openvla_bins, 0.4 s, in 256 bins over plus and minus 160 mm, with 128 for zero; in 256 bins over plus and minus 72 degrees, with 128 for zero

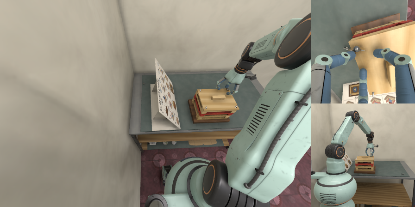R 442 -93 706, 0 54 84, -68 62 -39, 46, tips 0 -27 145, 29 16 146, -29 17 146. Base. Camera 737, 0 -54 -84

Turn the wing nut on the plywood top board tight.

140 148 116 128 128 128 92 128 124 129 128 128 128 128 128 128 128 128 128
